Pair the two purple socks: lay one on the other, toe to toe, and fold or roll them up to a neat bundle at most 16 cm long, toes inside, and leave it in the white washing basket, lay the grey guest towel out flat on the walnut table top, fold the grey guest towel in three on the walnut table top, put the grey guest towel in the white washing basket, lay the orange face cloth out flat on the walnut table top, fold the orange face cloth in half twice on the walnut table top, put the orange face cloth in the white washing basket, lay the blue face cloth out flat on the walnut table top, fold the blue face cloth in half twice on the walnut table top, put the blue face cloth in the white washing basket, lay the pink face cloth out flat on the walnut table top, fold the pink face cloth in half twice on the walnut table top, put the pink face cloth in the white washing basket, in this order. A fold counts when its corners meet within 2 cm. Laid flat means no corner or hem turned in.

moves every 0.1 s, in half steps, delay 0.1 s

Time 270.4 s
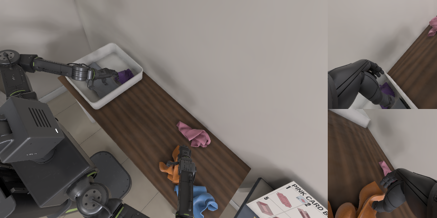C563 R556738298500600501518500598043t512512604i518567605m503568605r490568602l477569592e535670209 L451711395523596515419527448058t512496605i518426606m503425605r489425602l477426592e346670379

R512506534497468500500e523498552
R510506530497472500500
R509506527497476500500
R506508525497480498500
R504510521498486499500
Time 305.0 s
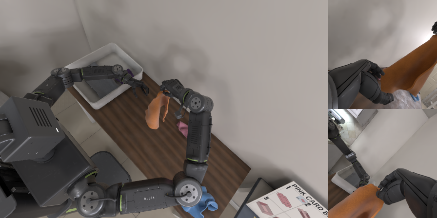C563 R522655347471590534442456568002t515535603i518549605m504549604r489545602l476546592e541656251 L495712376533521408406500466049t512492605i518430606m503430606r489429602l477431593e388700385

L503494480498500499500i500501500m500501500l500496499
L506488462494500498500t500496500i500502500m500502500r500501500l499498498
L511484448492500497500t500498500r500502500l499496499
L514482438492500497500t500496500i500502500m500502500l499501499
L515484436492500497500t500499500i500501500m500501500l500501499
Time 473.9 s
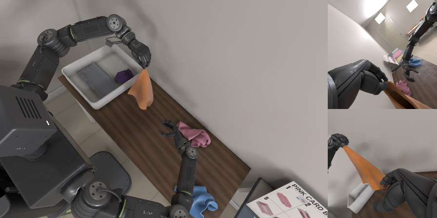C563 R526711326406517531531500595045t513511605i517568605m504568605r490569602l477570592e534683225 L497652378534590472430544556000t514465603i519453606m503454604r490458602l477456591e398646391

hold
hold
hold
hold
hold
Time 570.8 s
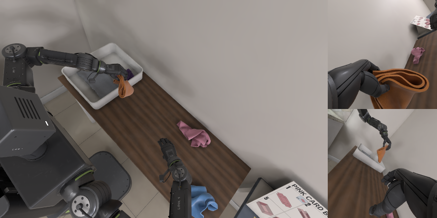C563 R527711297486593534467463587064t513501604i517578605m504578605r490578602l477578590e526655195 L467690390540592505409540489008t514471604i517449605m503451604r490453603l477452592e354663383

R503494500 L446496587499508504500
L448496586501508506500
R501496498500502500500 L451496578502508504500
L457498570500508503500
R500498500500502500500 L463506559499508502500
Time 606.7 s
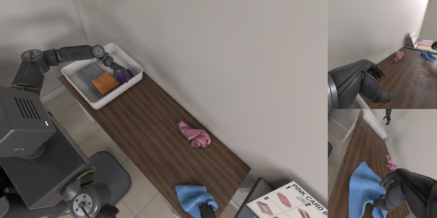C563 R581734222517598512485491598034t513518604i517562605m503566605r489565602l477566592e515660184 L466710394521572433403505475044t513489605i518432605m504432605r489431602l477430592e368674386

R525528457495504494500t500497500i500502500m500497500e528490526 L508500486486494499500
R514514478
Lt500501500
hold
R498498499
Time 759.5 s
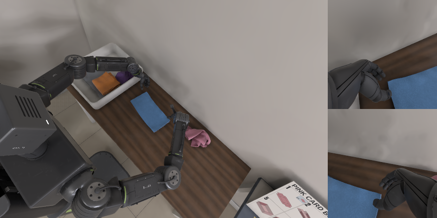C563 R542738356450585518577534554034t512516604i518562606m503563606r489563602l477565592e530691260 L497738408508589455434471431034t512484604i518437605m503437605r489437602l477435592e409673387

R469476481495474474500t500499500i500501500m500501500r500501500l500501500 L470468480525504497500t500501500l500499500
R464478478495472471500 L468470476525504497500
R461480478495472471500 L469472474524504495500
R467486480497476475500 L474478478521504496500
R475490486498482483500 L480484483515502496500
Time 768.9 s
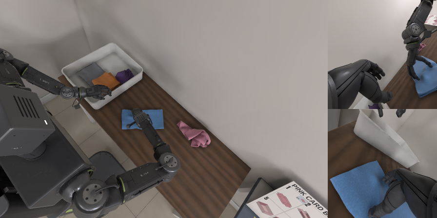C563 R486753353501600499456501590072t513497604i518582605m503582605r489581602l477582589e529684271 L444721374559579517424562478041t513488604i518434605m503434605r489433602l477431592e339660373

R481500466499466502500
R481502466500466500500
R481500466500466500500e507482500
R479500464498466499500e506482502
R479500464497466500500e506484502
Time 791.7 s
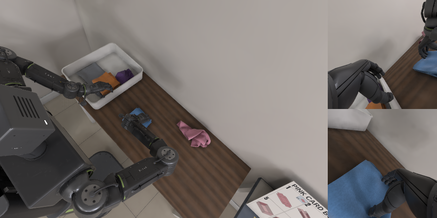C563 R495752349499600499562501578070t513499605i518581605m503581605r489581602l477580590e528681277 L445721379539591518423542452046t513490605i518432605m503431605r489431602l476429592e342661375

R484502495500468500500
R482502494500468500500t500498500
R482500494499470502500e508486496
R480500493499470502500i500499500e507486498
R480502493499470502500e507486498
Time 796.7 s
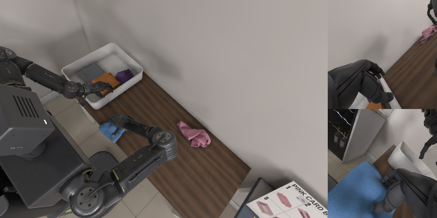C563 R458752341502600499427502568054t513507605i517574606m503574605r489570602l477570592e524665289 L445721379539591518423542452046t513490605i518432605m503431605r489431602l476429592e342661375

Rt500499500 L498500496503500500500
L496502492505504496500
Rt500499500e502512494 L494506485508508493500t500501500i500499500m500499500r501499500l500499500
R498502496500502500500 L489514474511516486500
R499502494t500499500e503522490 L485520464514520481500t500502500i500498500m500499500r500498500
R498502493r500499500e504514491 L481526456517524478500m500499500
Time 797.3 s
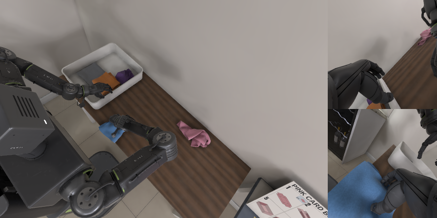C563 R458752341501600499427502569055t513506605i517574606m503574605r489569602l477570592e525668288 L443723376547586521423551461048t513491605i518431605m503431605r490430602l476428592e341662374

R498502493500502500500t500499500 L480528450515522476500m500499500l501499500
L480528447511518478500
L479528444510512480500m500499500r500499500
Ri500499499 L479528444509506482500
R498502493500502500500 L479528442506502482500t500501500i500499500m500499500
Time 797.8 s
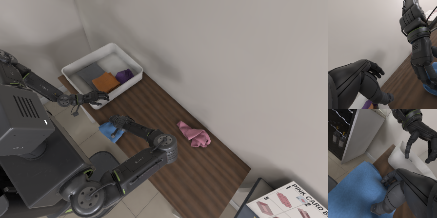C563 R458752341501600499428502569055t512506605i517573606m503573605r489569602l477570592e525669287 L440729366561576522428565475050t513492605i518430605m503430605r489429602l477427592e341666373

Rl500499500 L479528439505498484500
Rr500498500 L480528437505496484500l500499500
R498500496t501501500 L478528436506494485500
L479528434505494486500
R498500496500502500500 L482530434506494489500
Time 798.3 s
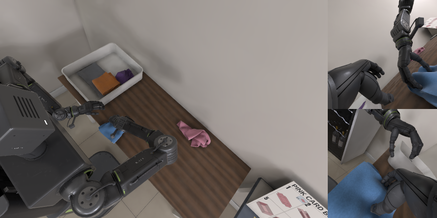C563 R458752340501600499428502570055t512505604i517573605m503573605r489568602l477569592e526670286 L435735353570566527438575477051t513492605i518429605m503429605r489429602l477426592e344678372

Ri500499500m500499500 L487530435504494491500
L488530436504492491500
R498502496 L490530437503490492500e509568462
R496502495500502500500t501498501i501502501m500502501r500504500l499504500 L497530438503488492500e505572451
Rt501494501i501506501m500507501r500511500l500509499 L501530436502486494500e503572440
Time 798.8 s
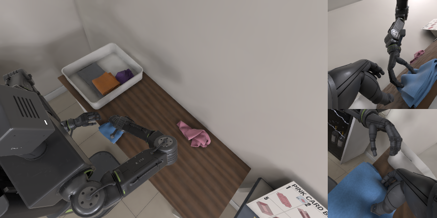C563 R457752340501600499429501571056t512505605i517573605m503573605r489568602l477570592e526671286 L432742338573559534446580475051t513492605i518429605m503429605r489429602l477426592e347694365

R496500492t501493500i500508500m500508500r500513500l500510498 L507530435502484494500e502574428
R498502493500502500500t500494499i500507499m500507499r500511499 L511532436504480495500e496572412
Rt500495499i500506500m500505500r500508499l500504498 L513532437502478497500e490568397
R498502496i501504500 L513532437502478497500e489560389
Rt501497499 L513532440502478497500e491550386
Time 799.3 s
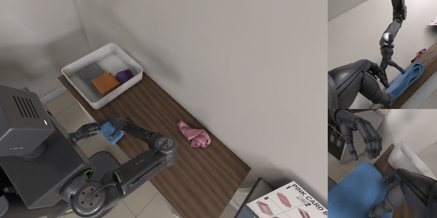C563 R457752339501600499430501572072t512498605i517582606m503582605r489583602l477580590e526672285 L434749326570556545453583470051t513492605i518429605m503429605r489429602l477426592e347710345

Rr500499500 L511530446501480498500e498540390
Rt501502500r500496500l499501500 L510522457500484500500e498528413
Rt501509501i500497500m500497500r500493500l499499501 L506514472500490500500e500516440
L504508485
Rt500505501r500495500l500498501
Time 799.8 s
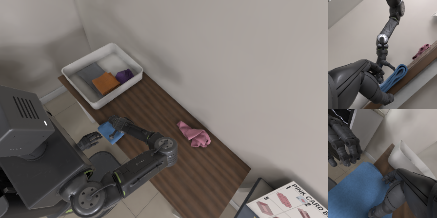C563 R457752339501600499430501572069t513500604i517582605m503582605r489579602l477579590e526672285 L436754317564554554458584465051t513492605i518429605m503429605r489429602l477426592e346716328

Ri500497500m500497500r500496501l500498501
hold
Rt500501500i500499500r500498500
hold
Rt500500499
L503500502
R498500499r500499500l500499500 L511500508e497500490
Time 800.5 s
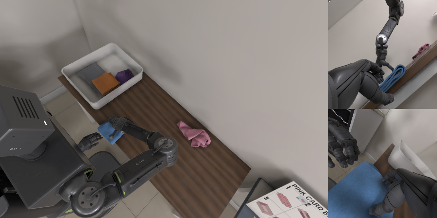C563 R457752339501600499430501572066t513502604i517580605m503579605r489575602l476576591e526672285 L437754316564555554458584465051t513492605i518429605m503429605r489429602l477426592e347716327

Rt500501500i500498500m500498500r500498500l500498500 L521500516e496500485
R500498497 L527500521l499499499e496502479
R500496497t500502500r500498500 L529500525e498502479
R501494498 L528500526t500499500i500501500m500501500l500500499e500504480
R501492498t500500501i500500501m500500501r500502500l500502500 L528500523r500501500l500501500e503504482
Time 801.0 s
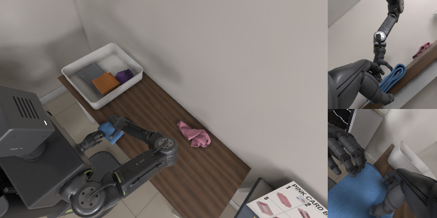C563 R457751339501600499430501572064t513502604i517579605m503578605r490573602l477574591e526672285 L442755321564555554458584465051t513492605i518429605m503429605r489429602l477428593e346716324

R501490498t500496500i500502500m500502500r500506500l500505499 L524500521r500502500l500500499e506506489
R501490498t500495500i500502500m500504500r500508500l500507498 L520500517t500494500i500503500m500502500l499499499
R500490500i500502500r500506500 L515500514t500498500i500502500r500502500l499497499
R500488500 L511500508t500496500i500503500m500502500l499499498
R503486500500502500500l500502499 L506500505t500501500i500501500m500501500l499499499
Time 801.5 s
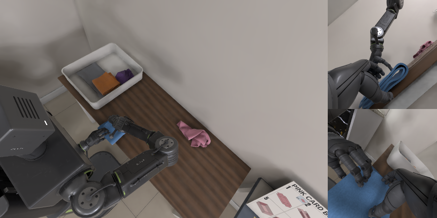C563 R457749340501600499430501572072t512497604i517582605m503582605r489581602l477580590e527670285 L447755326564555554458584465044t513488605i518432605m503432605r489431602l477431593e347717323

R508482496 Lt500498500i500501500r500502500
R514480495500504500500t500501500i500499500m500499500 Lt500493499i500504499m500502499r500507500l500505499
R522478494502506501500 L501498498t500497500i500503500m500504500r500503500l500501499
R528476493502510504500r500499500l500501500 Lt500498500m500502500r500505500l500505500
R534472491502512504500i500499500m500499500 Lt500501500r500501500l500501500
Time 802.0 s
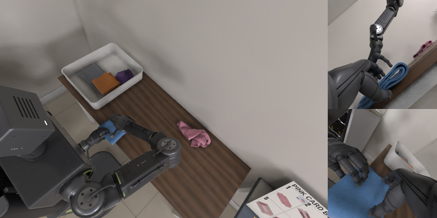C563 R461745339500600500433500574070t513498604i517581606m503581605r489581602l477581590e529667282 L447755326564555554458584465037t513485604i518435605m503435605r489436602l477434592e348717323

R537470491503514502500t500502500i500501500r500498500l500499500 Lt500496500i500505500m500505500r500505500l500505500
R541470489503514502500t500501500i500499500m500499500r500499500l500499500 L498498499r500505500l500504500
R543472490503514502500t500502500i500499500r500498500 Lt500496500i500505500m500505500r500505500l500505500
R544476488503514502500t500506501i500498500m500498500r500499500 Lt500496500i500505500m500505500r500504500l500505500
R546478489503516502500t500502500i500498500m500497500r500498500l500499501 Lt500496500i500505500m500505500r500505500l500505500
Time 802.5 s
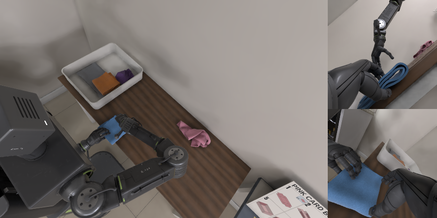C563 R471738337498600503443497582064t513502605i517579606m503579605r490579602l477580589e535664272 L447755326564555554458584465025t513480604i518443605m503442605r489444602l477442592e348717323

R551480489503520502500t500504500i500499500m500499500 Lt500496500i500505500m500505500l500505500
R558480486502522501500t500499500i500501500m500499500l500498501 Lt500496500i500505500m500505500r500506500l500505500
R562480484502524501500t500501500i501500500r500499500 Lt500496500i500505500m500505500l500504500
R566482482503526500500t500505500i500497500m500498500r500498500l500498501 Lt500496500i500506500m500505500r500506500l500505500
R569482482503526500500t500501500i500498500m500497500r500498500 Lt499495500i500506500m500506500
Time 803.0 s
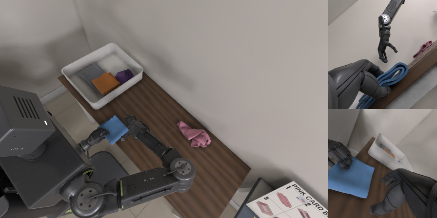C563 R485734334497600505458494591059t513506605i518577606m503577605r490577602l477577591e539663259 L447755326564555554458584465015t513475605i518448606m503448606r489450603l476449592e348717323

R569484482503528500500i500496500m500496500r500497500l500498501e513492437 Lt500494500i500507500m500506500r500507499l500506500
R566486482502526501500t500504500i500498500m500499500e509488444 Lt500494499i499509499m500507499r500507499l500506500
R560488483502526501500t500499500i500501500m500499500r500499500e505490454 Lt500494499i499510498m500508498r500507499l501506500
R554490485500522500500t500499500i500501500r500499500l500499500e504494458 Lt500497499i500506498m500508498r501507499l501506500
R547492488501520498500t500504500i500497500m500497500r500498500l500498500e502498464 Lt500494498i500506498m500504498r501507499
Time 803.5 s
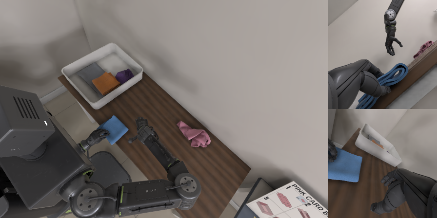C563 R498731331498600507475493597057t513505605i518576606m503574605r490574602l477575592e542661247 L447754326564554554458584465012t513476606i518452607m503452607r489455604l477457592e348717323

R540494490500518500500t500501500i500498500 L498500499t501487497i499509497m501505497r501504498
R533496493500516500500t500499500i500501500m500499500 Lt501481495i499512496m501506497r501505498
R525498494498512499500t500504500i500498500m500498500 Lt502479493i499514495r501506497
R515498494t500500499m500499500 Lr501505498
R505498496t500504500i500499500m500499500 Lm500507496
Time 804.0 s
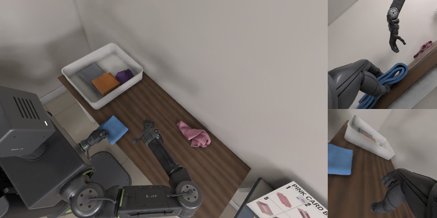C563 R505731329499600506486493599050t513509604i518572606m503571605r490573602l477574591e542661242 L447754326564554554458584465009t513473605i519453607m503452607r489456604l477459592e347717323

Rt500498500i500499500
hold
Rm500501500 Lm501507497
hold
L498502499
L500498500
L503494502499500502500
L506486505498500503500
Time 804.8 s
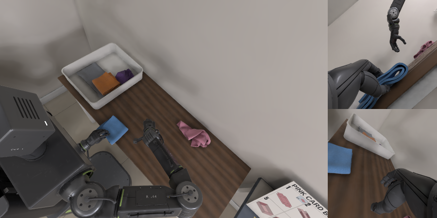C563 R505731329499600506486494599052t513507605i518572606m503572605r490573602l477574591e542661242 L448754326564555554458584465008t513473605i519453607m503452606r489457603l477459592e347717323

L511480508498502503500
L513472512498502503500t501482494
L515470516498504503500r501504498
L514468518498504503500
L516468522498504503500
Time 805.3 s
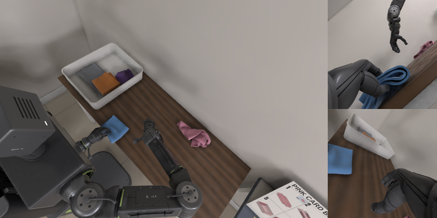C563 R505731329499600506486494599052t513507605i518572606m503572605r490573602l477574591e542661242 L451748329563558551455582464008t513473605i519453607m503452607r489458603l477460592e346716325

L518468523496504502500
L518468529496506502500
L520468533498506503500
L521466538498506503500
L523464542498508503500
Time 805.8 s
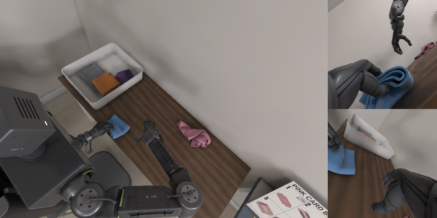C563 R505731329499600506486494599052t513507605i518572606m503572605r490573602l477574591e542661242 L455741336564561547451579464008t514473605i519453607m503452607r489459603l477460592e346715330

L522464544498508503500
L522464544498508503500
L522462547498508503500
L521460548499508502500
L519458547499508502500
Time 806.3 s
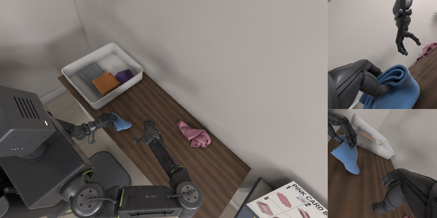C563 R505731329499600506486494599052t513507605i518572606m503572605r490573602l477574591e542661242 L460734345565564542447577465008t514473605i519453607m503452607r489459602l477460592e347713338

L517456548498508503500
L515452549499508504500
L513448552499508504500
L511446556499508502500
L508446556499508502500
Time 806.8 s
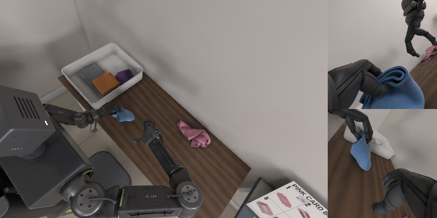C563 R505731329499600506486494599052t513507605i518572606m503572605r490573602l477574591e542661242 L464724356565566537442575468008t514473605i519453607m503452607r490459602l477460592e348708350

L507448558499508502500
L504448558500506503500e504442568
L503452560500506503500e501440561
L500456560
L496460562499502502500
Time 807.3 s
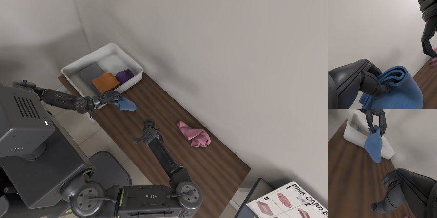C563 R505731329499600506486494599052t513507605i518572606m503572605r490573602l477574591e542661242 L466713370566568533439574470008t514473605i519453607m503452606r490459602l477460592e348696364

L492460564499500502500
L488460566
L482462570
L480464573
L477466573
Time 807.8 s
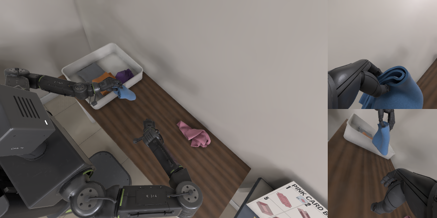C563 R505731329499600506486494599052t513507605i518572606m503572605r490573602l477574591e542661242 L463704387565569532438573470008t514473605i519453607m503452606r490459602l477460592e345683370

L474468573
L472474574
L472480574500498503500
L471488571
L473492569
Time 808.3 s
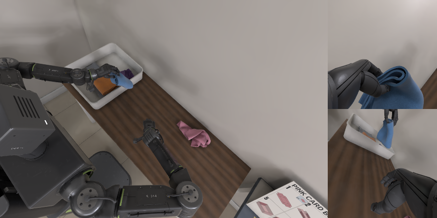C563 R505731329499600506486494599052t513507605i518572606m503572605r490573602l477574591e542661242 L458699402565569532438572470008t514473605i519453607m503452606r490459602l477460592e341672372

L470496570e493484500
L467498570500498500500
L467498570
L465500569500496500500
L465500569
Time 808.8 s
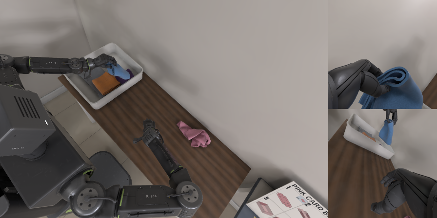C563 R505731329499600506486494599052t513507605i518572606m503572605r490573602l477574591e542661242 L451699418564570532438572469008t514473605i519453607m503452606r490459602l477460592e340671371

L464500568499494502500
L465500566499494502500
L466500565502494501500
L469502561502494501500
L471502558500494500500
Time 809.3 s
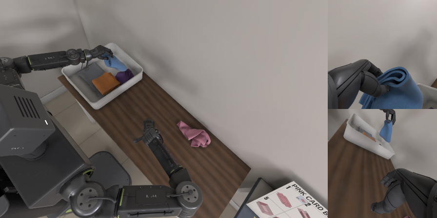C563 R505731329499600506486494599052t513507605i518572606m503572605r490573602l477574591e542661242 L443700435562570534438571466008t514473605i519453607m503452606r490459602l477460592e341675371

L473502555500494500500
L476502552500494500500
L477506547
L478512546500494503500
L479518544
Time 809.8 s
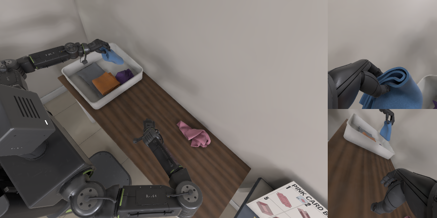C563 R505731329499600506486494599052t513507605i518572606m503572605r490573602l477574591e542661242 L438701446561571536439571464008t514473605i519454607m503452606r490459602l477460592e344678372

L480522543500494503500
L481526538500494500500
L482528537500494500500
L485530534500494500500
L487530528
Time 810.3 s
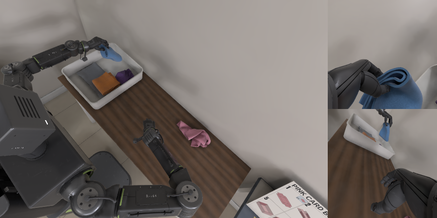C563 R505731329499600506486494599052t513507605i518572606m503572605r490573602l477574591e542661242 L434707456559571538440570462008t514473605i519454607m503452606r490459602l477460592e350684373

L490524520500496503500
L494514511
L496504505500496500500
L498500499500498500500
hold
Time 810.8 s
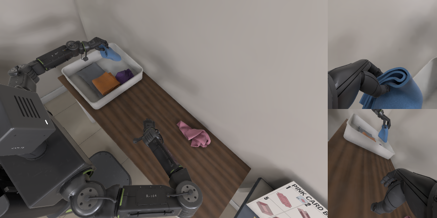C563 R505731329499600506486494599052t513507605i518572606m503572605r490573602l477574591e542661242 L432711460557572539441570460008t514473605i519454607m503452606r490459602l477460592e352686374

L500498497
hold
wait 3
L503498500499500502500
L505500504496500505500
L510502510492498511500
